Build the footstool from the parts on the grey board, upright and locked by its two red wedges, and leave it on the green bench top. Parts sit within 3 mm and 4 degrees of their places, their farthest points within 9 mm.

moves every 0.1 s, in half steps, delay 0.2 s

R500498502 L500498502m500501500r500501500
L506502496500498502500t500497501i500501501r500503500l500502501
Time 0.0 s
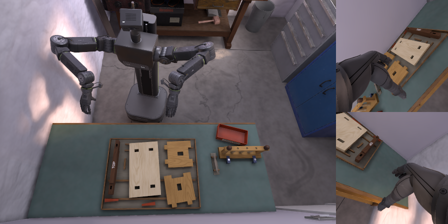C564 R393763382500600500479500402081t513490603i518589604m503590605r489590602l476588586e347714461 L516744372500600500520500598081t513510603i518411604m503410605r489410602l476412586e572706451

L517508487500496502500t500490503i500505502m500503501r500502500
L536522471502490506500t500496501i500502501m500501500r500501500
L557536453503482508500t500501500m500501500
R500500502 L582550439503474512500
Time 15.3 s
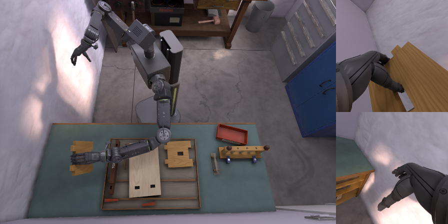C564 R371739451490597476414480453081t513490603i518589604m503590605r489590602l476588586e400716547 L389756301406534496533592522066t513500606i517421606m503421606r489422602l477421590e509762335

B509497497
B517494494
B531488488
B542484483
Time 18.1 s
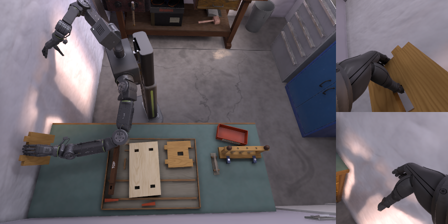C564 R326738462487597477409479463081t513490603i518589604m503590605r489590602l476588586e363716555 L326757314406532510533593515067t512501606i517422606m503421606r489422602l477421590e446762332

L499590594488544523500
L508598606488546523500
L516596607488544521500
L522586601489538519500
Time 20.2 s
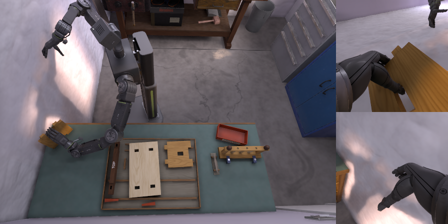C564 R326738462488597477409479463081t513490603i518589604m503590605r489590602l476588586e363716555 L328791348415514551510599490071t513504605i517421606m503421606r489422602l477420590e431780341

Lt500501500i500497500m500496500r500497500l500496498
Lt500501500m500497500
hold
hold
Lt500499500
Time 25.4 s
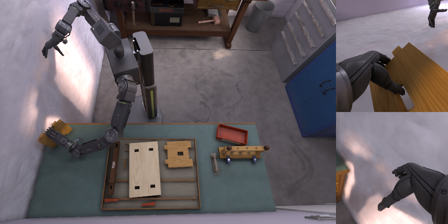C564 R326738462488597477409479463081t513490603i518589604m503590605r489590602l476588586e363716555 L328792348415514551510599490075t512504605i517417606m503416606r489417603l477418589e431780341

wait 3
Lt500502500i500497500m500497500r500497500l499497499
L502498502t500504499i500496499m500494500r500494500l499495497
Lt500505499i500496499m500495499r500494500l499494497
Li500497499r500496500
L502498502i500497499
Lt501501500
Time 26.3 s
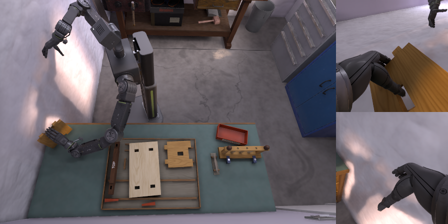C564 R326738462488596477409479463081t513490603i518589604m503590605r489590602l476588586e363716555 L328791348415514551510599490081t512508604i517414605m503411606r489412603l477413586e431780341

L502496502l500501500
Lt500501500
hold
Ll500501501
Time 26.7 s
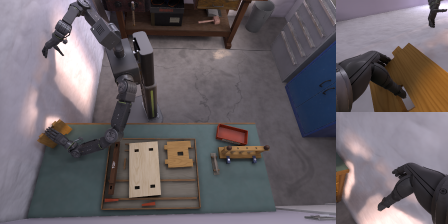C564 R326738462488597477409479463081t513490603i518589604m503590605r489590602l476588586e363716555 L328791348415514551510599490081t513510603i517411604m503411605r489410603l476412586e431780341

L502498502
hold
Ll500499500
L502498502
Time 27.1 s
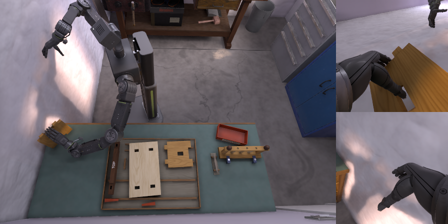C564 R326738462488597477409479463081t513490603i518589604m503590605r489590602l476588586e363716555 L328791348415514551510599490081t513510603i517411604m503411605r489410603l476413586e431780341

hold
L506498500
L514498495
L523498488
L531498482t500498501i500502501m500502500r501502500l500502501
L534494475t500493501i500508501m500508500r501507500l500507503
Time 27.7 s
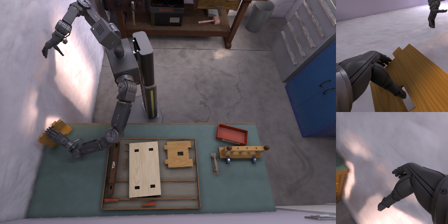C564 R326738462488597477409479463081t513490603i518589604m503590605r489590602l476588586e363716555 L329791348415514551510599490081t513510603i517411604m503411605r489410603l477413586e432780340

L536486473t500489501i500512501m500512500r500511500l500510505
L530464468t500488501i500512500m500512500r500510499l500512503
L523438462i500510499m500512500r500510499l500505501
L509412459t500495499i500509500m500510500r500511500l500505500e514454479
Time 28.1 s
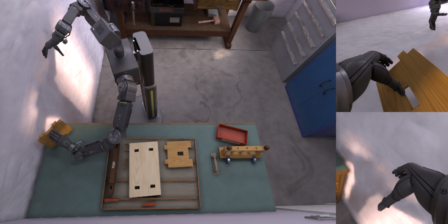C564 R326738462488596477409479463081t513490603i518589604m503590605r489590602l476588586e363716555 L335790343415514551510599490070t513503604i517422606m503420605r490419603l477423591e436778339

L497396462t500497498i500505500m500505500r500505500e504450480
L490406469t500493499i500503500m500503500r500505500
L490426477t500494500i500505500m500503500
L495456486t500499500i500501500m500502500r500502500
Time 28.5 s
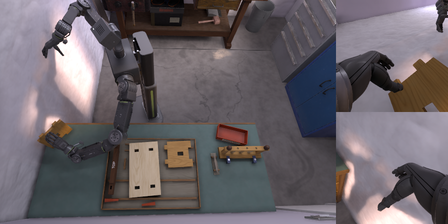C564 R326738462487597477409479463081t513490603i518589604m503590605r489590602l476588586e363716555 L336776336415514551510599489051t513494605i517431605m503431605r490430602l477430592e439772335

Lt500497500i500501500
Lt500499500i500498500
hold
hold
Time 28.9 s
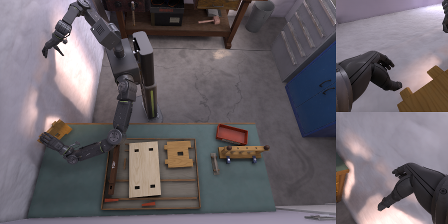C564 R326738462488597477409479463081t513490603i518589604m503590605r489590602l476588586e363716555 L335769334415514551510599490044t513490605i517433605m503433605r490432602l477430592e439768334

B500500503
B501498512
L502498502 B502496526
B503494541
B504493554
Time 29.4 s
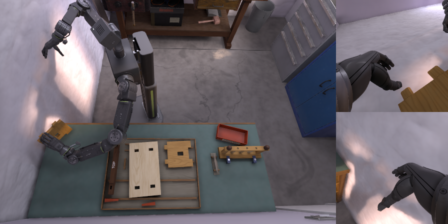C564 R326738461488596477410479462081t513490603i518589604m503590605r489590602l476588586e362716554 L336769333415514550510599490044t513489605i517432605m503433605r490432602l477430592e440768334

B505492564
B506491571
B506490575
B506490575
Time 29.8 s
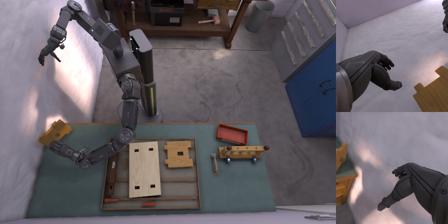C564 R325738445491596475417479449081t513490603i518589604m503590605r489590602l476588586e347716543 L354769320408514537512599491044t513489605i517432605m503433605r490432602l477430592e456768336

B506491572
B506491566
B505492557
L500498502 B503494546
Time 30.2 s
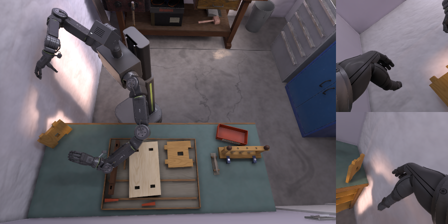C564 R327738421497597474429479432081t513490603i518589604m503590605r489590602l476588586e328716522 L383769305402514516513599494044t513489605i517432605m503433605r490432602l477430592e479768343

B502496532
B501498517
hold
hold
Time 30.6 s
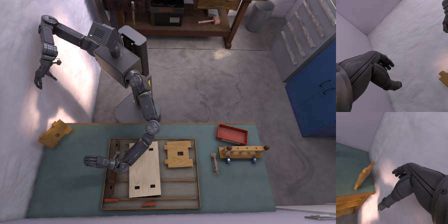C564 R332739407501597474440480423081t513490603i518589604m503590605r489590602l476588586e318716506 L403769299401514503514599496044t513489605i517432605m503433605r490432602l477430592e493768351

hold
hold
L500492496500494500500
L501484486500484498500
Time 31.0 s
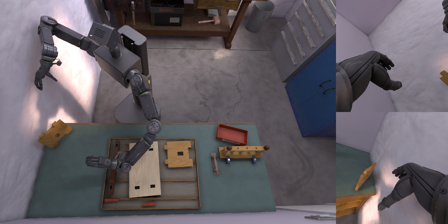C564 R332738406501597474440479422081t513490603i518589604m503590605r489590602l476588586e318716505 L404769299401514502514599496044t513489605i517432605m503433605r490432602l477430592e494768351

L500474472498470494500
L501466458499458490500
L504462446499446484500
L507460437500438478500
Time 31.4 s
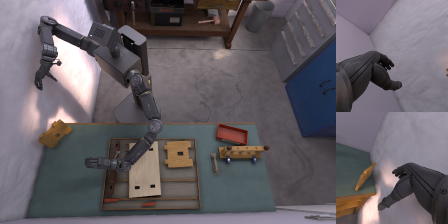C564 R332738406501597474440479422081t513490603i518589604m503590605r489590602l476588586e318716505 L404766296402516491516599497044t513489605i517432605m503433605r490432602l477430592e496767352

L513470435501436468500
L517480438505438459500
L522498446510444451500
L527512456514450447500
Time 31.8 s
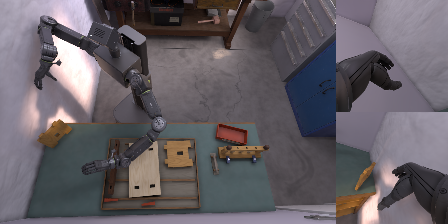C564 R332738406501597474440479422081t513490603i518589604m503590605r489590602l476588586e318716505 L405761284414529459529595506044t513489605i517432605m503433605r490432602l477430592e501764353

L530528470517460440500
L533540481519470436500e512456497
L536550495523482434500e510440493
L537560507527494432500e504450494
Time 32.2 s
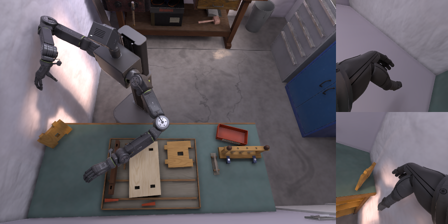C564 R332738406501597474440479422081t513490603i518589604m503590605r489590602l476588586e318716505 L410765275441557442554581524044t513489605i517432605m503433605r490432602l477430592e505762354

L538570523531506433500e500462494
L535574537533518435500
L536576549534530441500
L535574559534538447500
